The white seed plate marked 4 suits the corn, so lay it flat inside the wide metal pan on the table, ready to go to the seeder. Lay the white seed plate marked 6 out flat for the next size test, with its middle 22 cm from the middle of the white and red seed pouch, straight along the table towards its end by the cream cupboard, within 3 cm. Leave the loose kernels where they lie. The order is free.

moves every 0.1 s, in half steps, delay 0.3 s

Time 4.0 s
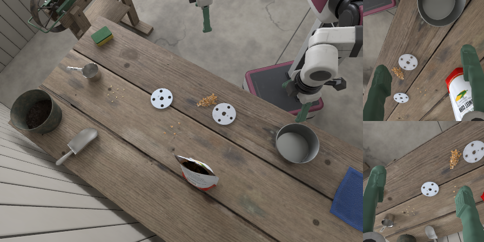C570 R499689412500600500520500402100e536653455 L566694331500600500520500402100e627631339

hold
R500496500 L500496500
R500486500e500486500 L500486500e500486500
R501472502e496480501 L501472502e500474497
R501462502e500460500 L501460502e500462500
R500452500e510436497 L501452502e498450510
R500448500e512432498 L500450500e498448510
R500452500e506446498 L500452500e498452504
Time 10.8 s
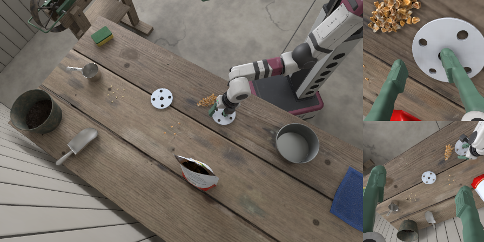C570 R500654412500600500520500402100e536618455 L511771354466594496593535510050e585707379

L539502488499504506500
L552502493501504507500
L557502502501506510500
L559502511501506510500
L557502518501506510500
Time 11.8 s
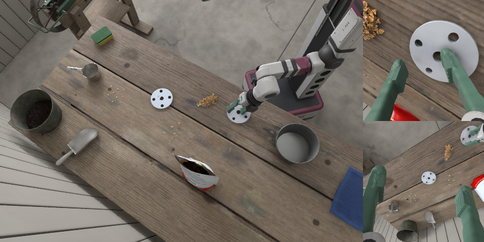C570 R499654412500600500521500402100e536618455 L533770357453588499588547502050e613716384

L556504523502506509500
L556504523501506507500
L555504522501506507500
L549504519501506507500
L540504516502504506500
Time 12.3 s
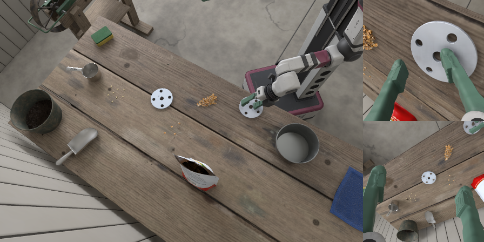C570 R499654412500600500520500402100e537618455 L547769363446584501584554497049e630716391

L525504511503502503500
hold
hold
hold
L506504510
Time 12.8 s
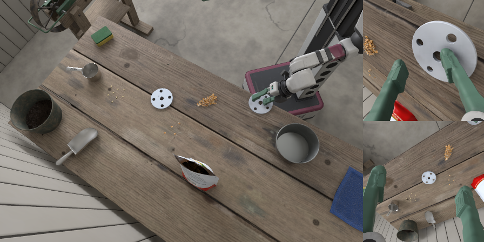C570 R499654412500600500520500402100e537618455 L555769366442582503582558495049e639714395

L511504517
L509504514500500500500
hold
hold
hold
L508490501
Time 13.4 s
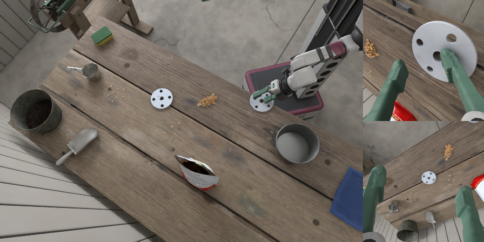C570 R499654412500600500520500402100e537618455 L557769369442582503582558495050e640714399

L518476503501500504500
L538476508502500512500
L556488511501500517500
L563498513501500520500
L557506512501500520500
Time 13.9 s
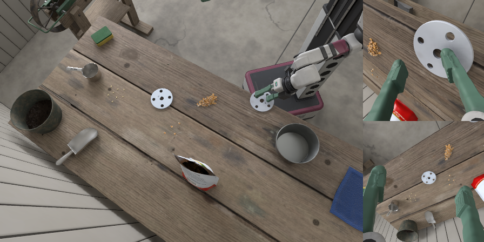C570 R499654412500600500520500402100e537618455 L561765370440580504580560495050e646712401

L538522508500500513500
L515540503
L500546500501502502500
L493542501
L481528503
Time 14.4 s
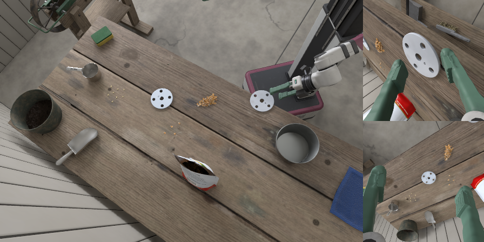C570 R500654412500600500521500402100e537617455 L573770372429571504571571496050e658706403

L471516503
L469506503
L470500502
L483500501
L493500501
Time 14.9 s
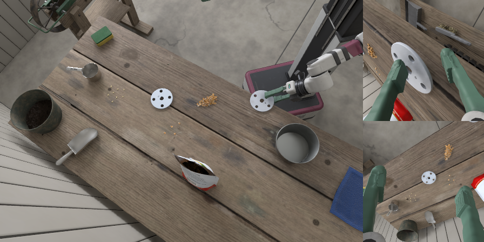C570 R499654412500600500520500402100e537618455 L567777373429570505570571495050e652709401

hold
L501500502500500500460
L501500502500500500460
L500500500500500500460
hold
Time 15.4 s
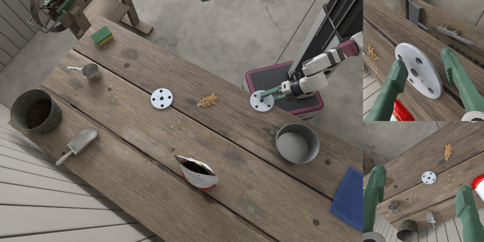C570 R499654412500600500520500402100e537618455 L565777373429570505570571495050e650710401

L500500500500500500460
L502500499500500500461
hold
hold
L501504502
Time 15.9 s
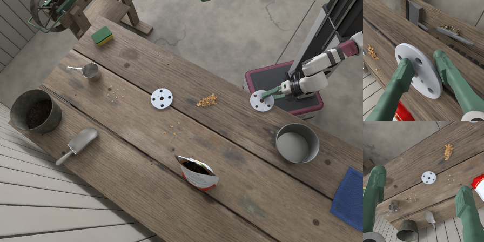C570 R499654412500600500521500402100e537618455 L565777373429570505570571495025e650710401

hold
L501506502
L497490500
L493470501
L486452502
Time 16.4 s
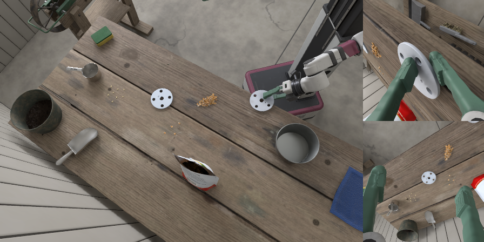C570 R500654412500600500521500402100e537618455 L565775373427568504568573495018e650710401

L481440503
L479430500499498496500
L478422492500494497500
L491422474502486499500
L508424454502476499500
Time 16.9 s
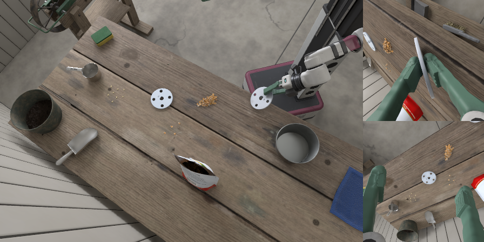C570 R499654412500600500520500402100e537618455 L561761373429570504570571495004e650709405

L521436441500470497500
L529448434502468496500
L530460433502466496500
L530468433500464497500
L531474435500464497500
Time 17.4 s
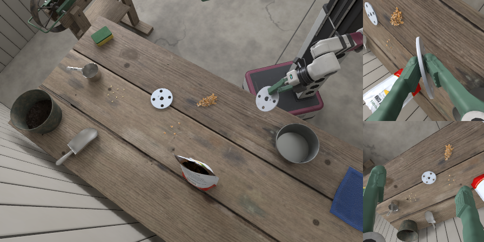C570 R499654412500600500520500402100e537618455 L564742360432573489572569513004e653709397

L531478435500466497500
L531482435500466497500
L533486433500464497500
L532490432502464496500
L531496435502466496500
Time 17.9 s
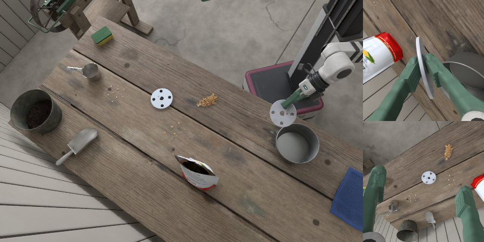C570 R499654412500600500520500402100e537618455 L572734342441575469566566536004e660703381

L531500437500466497500
L528504443500468497500
L522506458502476499500
L515504472500484500500
L508502485
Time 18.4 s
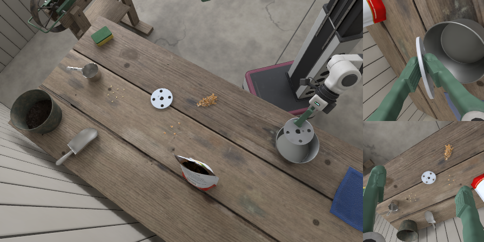C570 R499654412500600500520500402100e537618455 L581734324457577454553563557004e664694364

hold
hold
hold
hold
L497520497
L495544494
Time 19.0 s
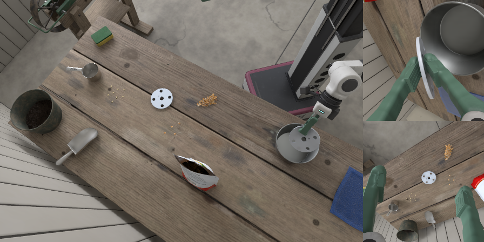C570 R499654412500600500520500402100e537618455 L583734320460577451548563560004e664692361

L491560492
L488570489
L490572488
L491568489
L495554494
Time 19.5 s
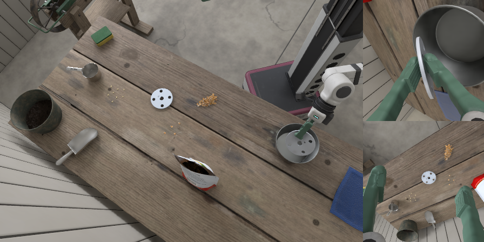C570 R499654412500600500520500402100e537618455 L581747317460577451548563560004e659700368

L499538498500500500524
L502518499
L501504502
hold
hold
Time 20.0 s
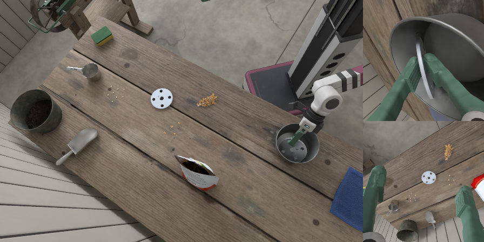C570 R499654412500600500520500402100e537618455 L580760316460577451549563560007e654705372

hold
L502500499502500499540
L504506499506500495540
L508512501512500490540
L513520503518500485540
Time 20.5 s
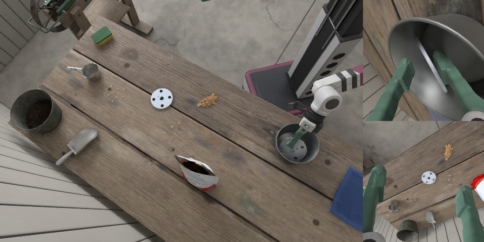C570 R499654412500600500520500402100e537618455 L580760316460578451549563561034e654704371

L515526503521500482539
L518526503525500479500
L517524504523500481500
L514518504518500485500
L510512502514500488500
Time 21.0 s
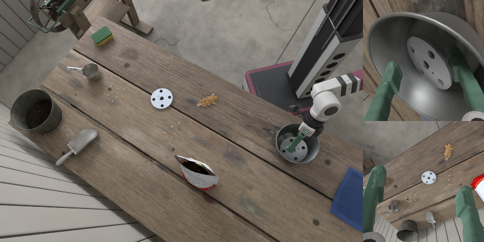C570 R499654412500600500520500402100e537618455 L584766316473590466556544570078e651703364

L507506502
hold
hold
hold
L499478498
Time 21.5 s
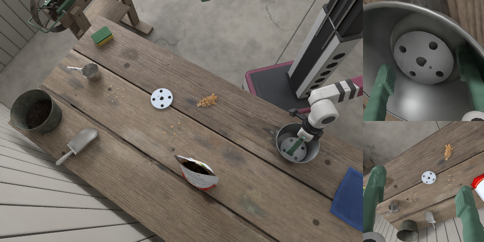C570 R499654412500600500520500402100e537618455 L586769317480595475560531574090e649702360

L497456497
L496436495
L492422496
L478420505500504503500
L462424514499506506496
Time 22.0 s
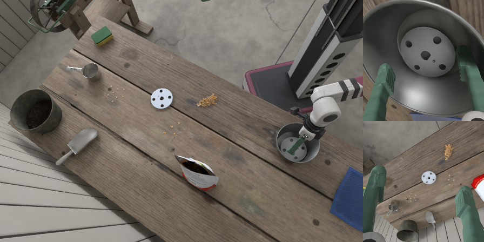C570 R499654412500600500520500402100e537618455 L586760316480595475560532574090e652697355

L441436523496510508500
L422448534495514512493
L411460540493516514500
L410466542493518514495
L408468543493518514500
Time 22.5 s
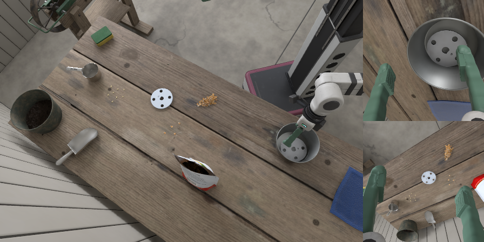C570 R499654412500600500521500402100e537618455 L573741321472593475563538568084e648693348

L408468543493518514497
L410466542494518515500
L410466542494518515496
L411466543492516515500
L409466544492516515497
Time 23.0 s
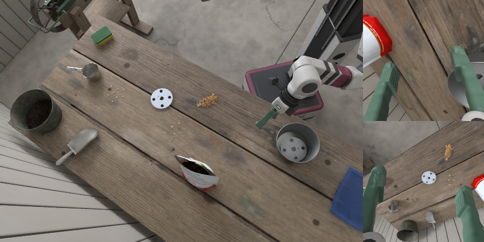C570 R499654412500600500520500402100e537618455 L547732333456586475568550554076e626708360

L409468544494518515500
L411466543494518515497
L411466543492518515500
L411466543492518515496
L411466543494516515500
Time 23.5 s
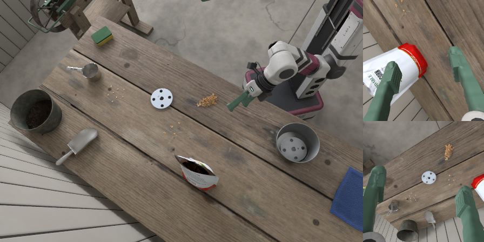C570 R499654412500600500520500402100e537618455 L522722345441577479568563539067e604712373

L411466543494516515497
L411466543493518516500
L411466543493518516497
L411466543494518515500
L411464543494518515496
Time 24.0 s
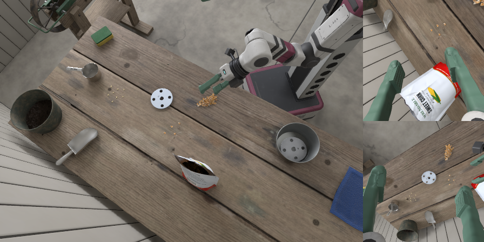C570 R499654412500600500520500402100e537618455 L496713357427567485563574523061e586708383

L412464542494516515500
L412466542494516515497
L415468542494516515500
L423470538493516514500
L442478527496512511500
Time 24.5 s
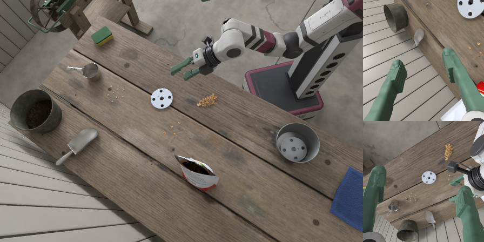C570 R499654412500600500520500402100e537618455 L471704369417556494555583508051e570698387

L463486518498508507500
L482492507
hold
L502500499501500502500
hold
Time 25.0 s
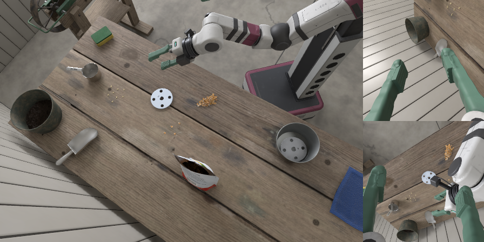C570 R499654412500600500520500402100e537618455 L457698376413549500549587499051e562690389

hold
hold
R500506500 L502506499
R501514502e498520501 L502516499e502516499
R501524502e500526500 L500526500e500528500
R500534500e500534500 L500534500e500536500
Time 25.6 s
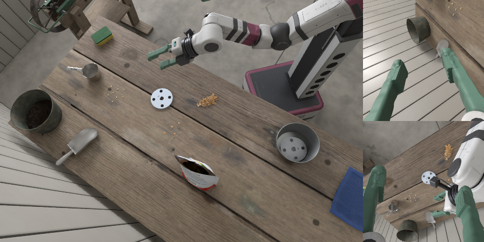C570 R499654412500600500521500402100e536619455 L457698376412548500548588500051e562690388

R500542500e496548501 L500542500e500540500
R500552500e493560501 L500552500e503544500
R500550500e496552501 L500548500e501542502
R500542500e500542500 L500540500e500540500
R501538502e500538500 L500538500e500540500
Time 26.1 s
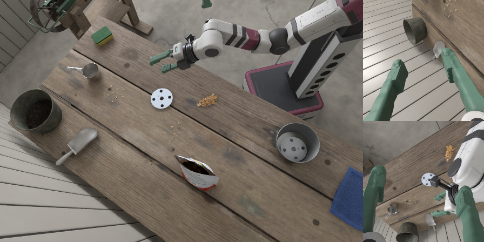C570 R499664412500600500520500402100e536630456 L457708376413548500548587500051e562700388

R501542502e500542500 L501542502e500542500
R501542502e500544500 L500542500e500542500
R500542500e500542500 L500542500e500542500
R500542500e500542500 L500542500e500542500
R500542500e500542500 L500542500e500542500
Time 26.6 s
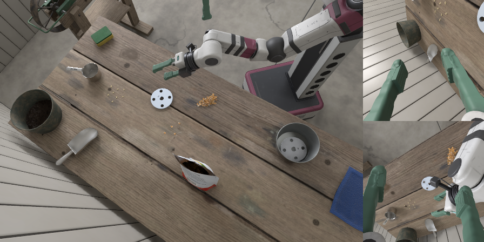C570 R499676412500600500520500402100e535642456 L457720376413548500548587500051e562712389

R503542500e500542500 L500542500e500542500
R503542500e500542500 L500540500e500542500
R501544502e500544500 L501542502e500544500
R500544500e500544500 L500544500e501544502
R500542500e500542500 L500544500e500542500
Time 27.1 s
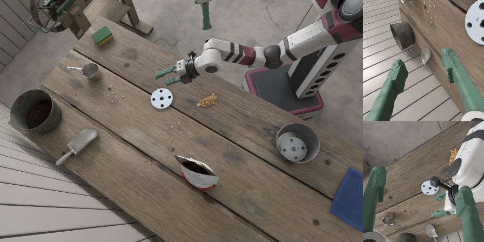C570 R499688412500600500520500402100e535654455 L457733376413548500548587500051e562724389

R501540502e500540500 L500538500e500542500
R501540502e500540500 L501538502e500542500
R501540502e500542500 L500540500e500542500
R500536500e503534500 L500538500e500542500
R500526500e507518499 L500528500e499536498
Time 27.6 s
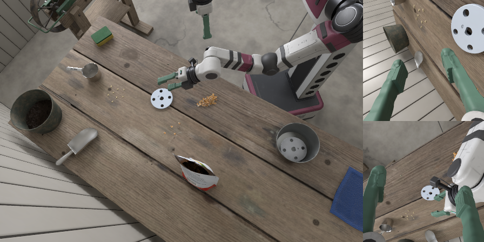C570 R499700412500600500520500402100e536666455 L457744376413548500548587500051e562736389

R500516500e504510499 L502516499e499522498
Re503506500
hold
hold
hold
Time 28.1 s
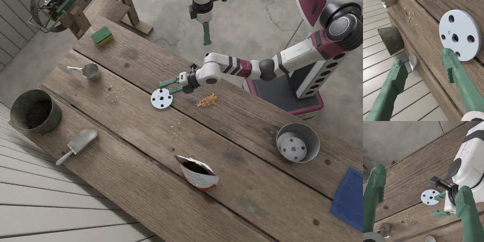C570 R499708412500600500520500402100e536672455 L457752376412548500548588500051e562744388

L490514501
L477524501
L467532501
L462540501
L460542499
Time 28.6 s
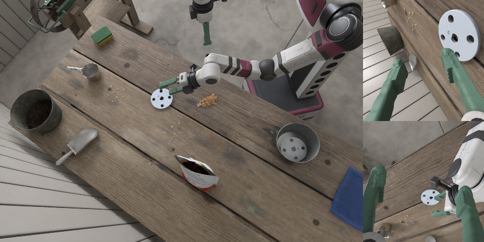C570 R499708412500600500520500402100e537671455 L455754376413549500549587500051e561742388

L465540498
L480534498
L493526498
R503500500
L503510500
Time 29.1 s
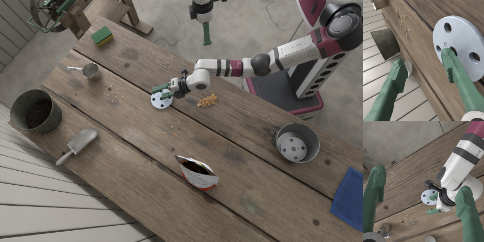C570 R499708412500600500520500402100e537671455 L445765376413548500548587500051e553731389

hold
hold
L514512491499502493500
L527512483500502487500
L536514478500502484500
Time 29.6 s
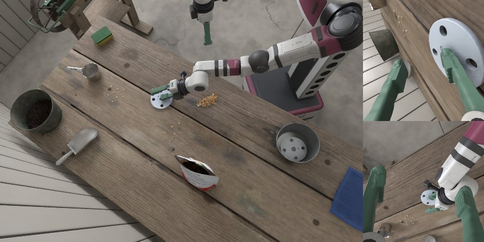C570 R500707412500600500521500402100e536672455 L445766376412548500548588500050e552730390

L539514475500504482500
L541514474499504480500
L542514475499504480500
L542514475499504480500
L544514474499504477500
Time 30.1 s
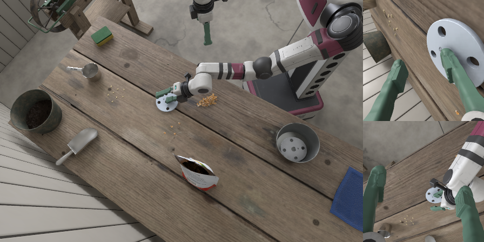C570 R500707412500600500521500402100e536672455 L453766371419558502558581498050e557737384

L542514473499504477500
L541514474498504478500
L536514478499502480500
L527512483500502484500
L515510490
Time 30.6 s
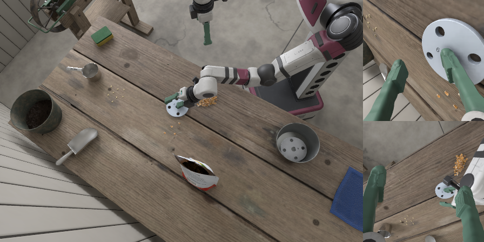C570 R500708412500600500520500402100e536672455 L464767364431572504572570495050e560739378

hold
hold
L511510488
L522510479
L525510474
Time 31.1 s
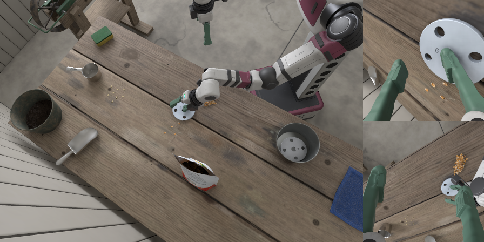C570 R499708412500600500520500402100e536672455 L468768362437577505577564494050e560739376

L525510474
L525510474
L525510474
L527510473
L525510471499500496500
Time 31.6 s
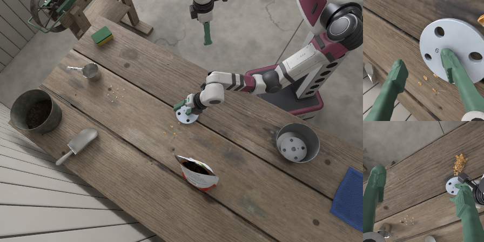C570 R500708412500600500521500402100e536672455 L473768356436577505577564494050e565743372

L530510462499500493500
L534512453499502490500
L536512444498502486500
L540514438497502481500
L540514438498502478500
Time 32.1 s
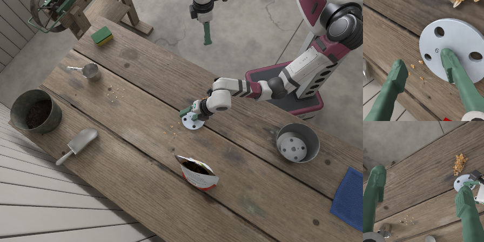C570 R499708412500600500520500402100e536672455 L481768348439579505579561494050e570744364

L540514438499502480500
L541514437499502483500
L545512439497500484500
L548512442497500487500
L549510443499500490500
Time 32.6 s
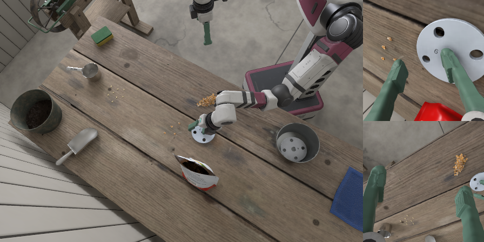C570 R499708412500600500520500402100e536672455 L491769332452588505587548492050e571737354

L552510446499498493500
L554510449499496496500
L556508451
L556508451499496498500
L557508453500496500500
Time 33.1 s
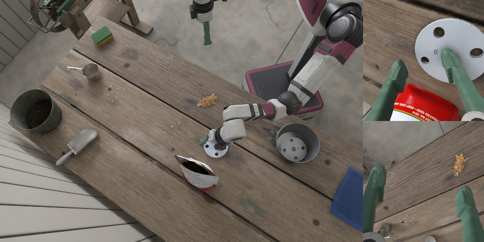C570 R499708412500600500520500402100e536672455 L503770317460592503591540492050e579735344

L555508454500496500500
L554508452500494500500
L553508451501492502500
L549506446499488506500
L545506442499484511500
